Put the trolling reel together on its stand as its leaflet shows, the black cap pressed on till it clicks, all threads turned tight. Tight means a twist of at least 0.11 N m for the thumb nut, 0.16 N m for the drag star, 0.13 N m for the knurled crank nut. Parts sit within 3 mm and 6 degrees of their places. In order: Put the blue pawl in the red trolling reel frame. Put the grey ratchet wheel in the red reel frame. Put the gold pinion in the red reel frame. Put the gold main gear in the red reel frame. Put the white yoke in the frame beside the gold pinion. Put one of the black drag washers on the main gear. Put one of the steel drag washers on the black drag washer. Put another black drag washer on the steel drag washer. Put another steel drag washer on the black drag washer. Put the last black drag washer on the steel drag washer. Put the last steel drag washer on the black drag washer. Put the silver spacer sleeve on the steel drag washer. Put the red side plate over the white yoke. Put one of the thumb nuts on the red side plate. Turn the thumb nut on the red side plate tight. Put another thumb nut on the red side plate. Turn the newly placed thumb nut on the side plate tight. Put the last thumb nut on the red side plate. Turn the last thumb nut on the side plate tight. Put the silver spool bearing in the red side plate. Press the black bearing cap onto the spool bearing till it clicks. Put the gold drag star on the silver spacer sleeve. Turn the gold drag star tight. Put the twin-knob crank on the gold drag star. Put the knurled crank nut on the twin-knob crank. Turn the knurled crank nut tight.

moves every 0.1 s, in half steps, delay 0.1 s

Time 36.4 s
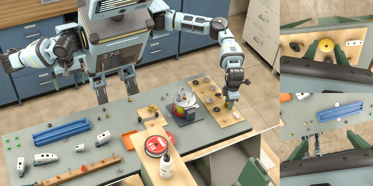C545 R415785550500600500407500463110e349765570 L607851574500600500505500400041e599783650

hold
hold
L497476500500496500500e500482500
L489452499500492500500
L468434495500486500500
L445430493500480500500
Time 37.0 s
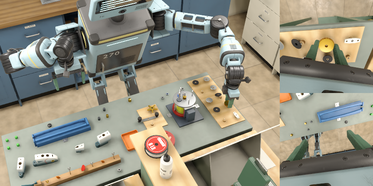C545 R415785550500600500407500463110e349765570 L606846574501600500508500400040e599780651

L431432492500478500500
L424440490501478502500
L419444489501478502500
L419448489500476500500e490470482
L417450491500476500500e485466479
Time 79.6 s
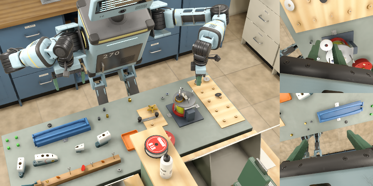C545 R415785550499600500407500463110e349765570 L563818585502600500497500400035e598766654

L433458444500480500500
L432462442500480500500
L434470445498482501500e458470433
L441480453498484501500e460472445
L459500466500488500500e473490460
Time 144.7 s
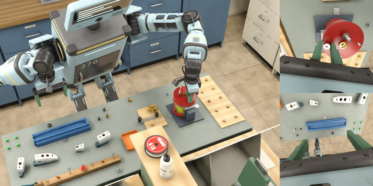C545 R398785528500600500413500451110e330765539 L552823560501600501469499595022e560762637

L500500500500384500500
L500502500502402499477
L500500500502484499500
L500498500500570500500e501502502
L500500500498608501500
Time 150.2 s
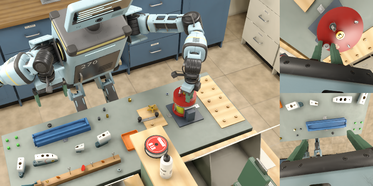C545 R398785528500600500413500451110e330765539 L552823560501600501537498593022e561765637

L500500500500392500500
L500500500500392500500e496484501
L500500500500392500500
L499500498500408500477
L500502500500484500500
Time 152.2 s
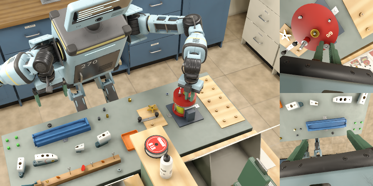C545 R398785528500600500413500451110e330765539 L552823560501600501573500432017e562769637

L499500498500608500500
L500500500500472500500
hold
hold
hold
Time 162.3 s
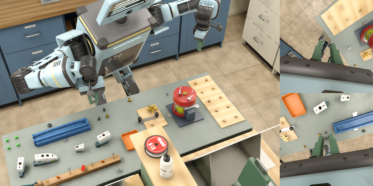C545 R445801540501600501405501468017e372771545 L578802637502600501454502411023e598770708

B505528512
B505524510
B504519508
B503514506
B501509504
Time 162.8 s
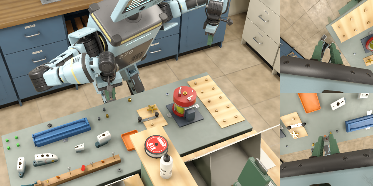C545 R461801545501600501406501465017e387771547 L590802647502600501458502409023e607770719

hold
hold
hold
hold
hold
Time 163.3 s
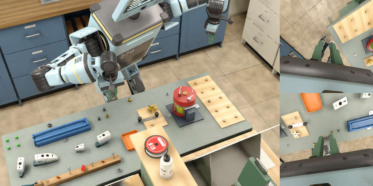C545 R462802546501600501406501465017e388771547 L591802647502600501458502409023e608770720

hold
hold
hold
R524490507500492500500
R551482518500482500500
R578486526500474500500
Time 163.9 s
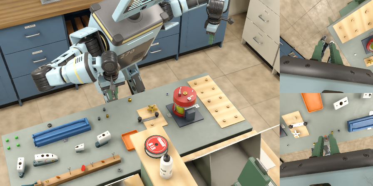C545 R466800547501600501408501461017e394769545 L590802647502600501458502409023e608770720

R597496529500468500500
R604504531500466500500e599474475
R603508534500466497500e601476484
R603510534500466497500e603482490
R603512534499466498500e606486496
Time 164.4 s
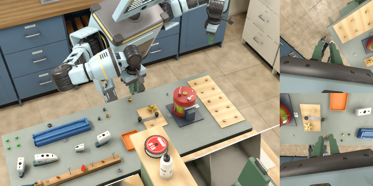C545 R493800555500600501424501435017e422762539 L591802647502600501458502409023e608770720

R605512533499466498500
R605512533502466499500
R603512534502466499500
R603512534499466498500
R605512533499466498500e601502531
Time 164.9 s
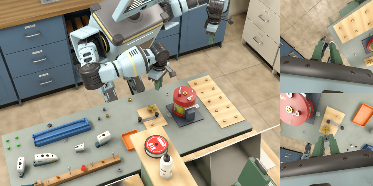C545 R519803563500600501447501415017e446762540 L591802647502600501458502409023e608770720

R604516531500468497500e596500538
R602520533500468497500e595508543
R601524531499466498500
R593534527499468498500
R579540523499472498500
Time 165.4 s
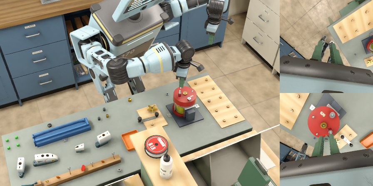C545 R547808572500600501476501403017e474764551 L591802647502600501458502409023e608770720

R551544515499478498500
R526540507499484498500
R510522500
R502506499
R499500498
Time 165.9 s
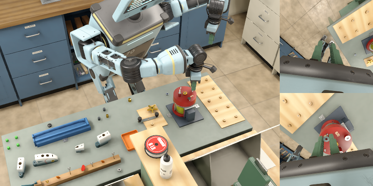C545 R560818575500600500494500400017e485770558 L591802647502600501458502409023e608770720

hold
hold
R499504498
R497508497
R497508497
R499508498
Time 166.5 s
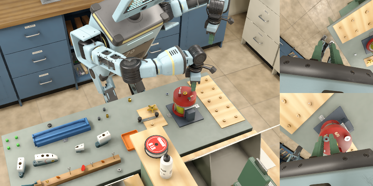C545 R560819575501600500494500400017e485771557 L591802647502600501458502409023e608770720

R500510500
R500510500
R500510500
R500510500
R500506500
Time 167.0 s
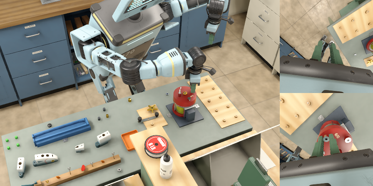C545 R560822575500600500494500400017e485772557 L591802647502600501458502409023e608770720

hold
hold
R500502500500548500500
R500504500500596500500
R500504500500612500500e500486503
R499504498500614500500
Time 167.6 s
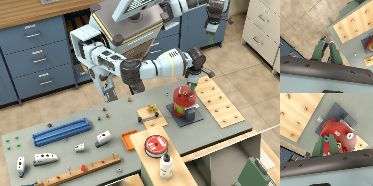C545 R560822575501600500450500413017e484771557 L591802647502600501458502409023e608770720

R499504498500614500500
R499504498500612500500
R499504498500612500500
R499504498500614500500
R499504498500614500500e497484503
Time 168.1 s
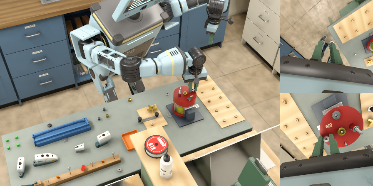C545 R560822575500600500400500503017e484769558 L591802647502600501458502409023e608770720

R499504498502612499500
R497504500500614500500
R497504500500614500500
R497504500500612500500
R497504500501612502500
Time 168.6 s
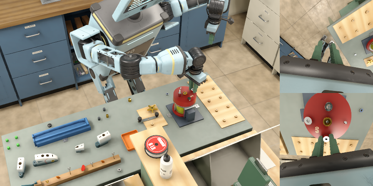C545 R560822575501600500456501590017e484765558 L591802647502600501458502409023e608770720

R497504500501612502500e501482507
R497504500501614502500
R497504500500614503500
R496504501501612502500
R496504501500612500500
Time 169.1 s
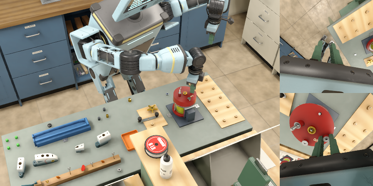C545 R560822575501600500549500587017e484761560 L591802647502600501458502409023e608770720

R496504501501612502500e503480510
R496504501501612502500
R496506501501614502500
R496506501501614502500
R497506503500612503500
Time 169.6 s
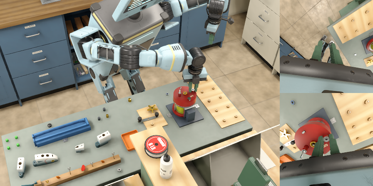C545 R560822574501600500599498487017e484755563 L591802647502600501458502409023e608770720

R497506503500612503500e504476520
R497506503501606502500
R496506501501566502500
hold
hold
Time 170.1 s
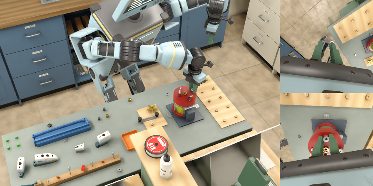C545 R560821574501600499558499419017e485751566 L591802648502600501458502409023e608770720

hold
R500500500500500500500
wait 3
R498502501501452502510
R498504501501404502506
R498506501500388500500
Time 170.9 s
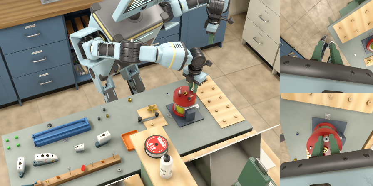C545 R560822575501600500582500443027e485753564 L591802647502600501458502409023e608770720

R500502500499388498500
R500500500500388500500
R499500498498388501500
R502500499499388498500
R501500502500388500500
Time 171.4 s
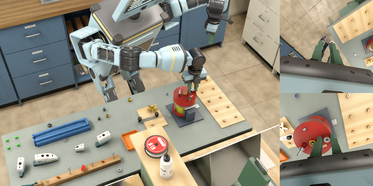C545 R560822575501600500589499545023e484759561 L591802647502600501458502409023e608770720

R500500500500388500500
R500500500500388500500e498510494
R500500500499388498500
R500500500499388498500
R500502500498388501500
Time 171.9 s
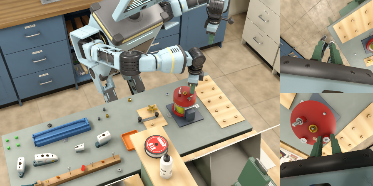C545 R560822575501600499503501600023e484763559 L591802647502600501458502409023e608770720

R502498499500388500500
R500500500500388500500
R500500500500390500500
R500500500498388501500
R500500500498388501500
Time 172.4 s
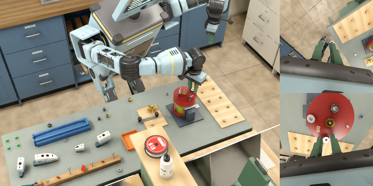C545 R560822575501600500413501550023e484768557 L591802647502600501458502409023e608770720

R501500502500390500500
R500502500500388500500
R502500499500388500500
R500500500500388500500e499504498
R500500500500388500500
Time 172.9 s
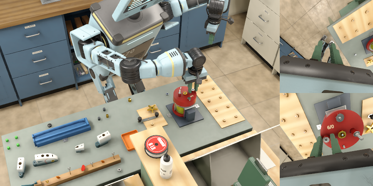C545 R560822575501600500415501448023e484771557 L591802647502600501458502409023e608770720

R500500500497388500500
R500498500497388500500
R500502500500404500477
R500500500500486500500
R500500500500572500500
